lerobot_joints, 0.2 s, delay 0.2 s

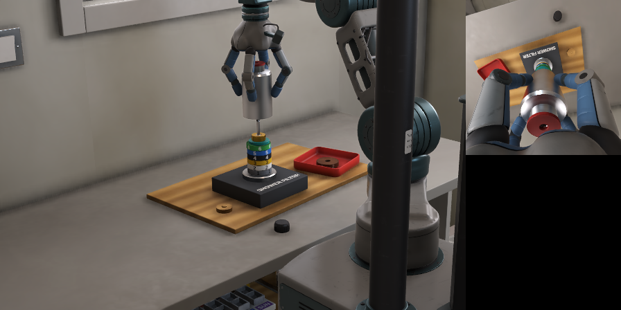R joints 50 -44 25 66 -13 89 -27, 595 -151 258, 0 0 -100, 83 56 0, 61, tips 0 -40 156, 40 0 157, 0 40 157, -40 0 157. Torso joints 572. Base. Camera -704 939 702, 74 -58 -33, -62 -78 -3
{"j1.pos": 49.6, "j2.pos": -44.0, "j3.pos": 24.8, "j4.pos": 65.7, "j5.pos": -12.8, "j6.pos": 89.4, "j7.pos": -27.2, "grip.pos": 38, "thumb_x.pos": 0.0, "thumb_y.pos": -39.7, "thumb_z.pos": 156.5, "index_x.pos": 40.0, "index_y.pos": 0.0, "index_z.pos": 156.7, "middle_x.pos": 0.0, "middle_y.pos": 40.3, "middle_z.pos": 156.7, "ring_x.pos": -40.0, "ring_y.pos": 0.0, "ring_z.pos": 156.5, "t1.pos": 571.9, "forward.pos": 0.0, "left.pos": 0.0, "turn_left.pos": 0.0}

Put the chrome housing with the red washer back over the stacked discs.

{"j1.pos": 59.8, "j2.pos": -58.3, "j3.pos": 29.9, "j4.pos": 66.9, "j5.pos": -1.0, "j6.pos": 83.2, "j7.pos": -34.7, "grip.pos": 29, "thumb_x.pos": 0.0, "thumb_y.pos": -26.5, "thumb_z.pos": 152.8, "index_x.pos": 19.1, "index_y.pos": 0.0, "index_z.pos": 150.0, "middle_x.pos": 0.0, "middle_y.pos": 18.6, "middle_z.pos": 149.7, "ring_x.pos": -19.2, "ring_y.pos": 0.0, "ring_z.pos": 149.9, "t1.pos": 570.8, "forward.pos": 0.0, "left.pos": 0.0, "turn_left.pos": 0.0}
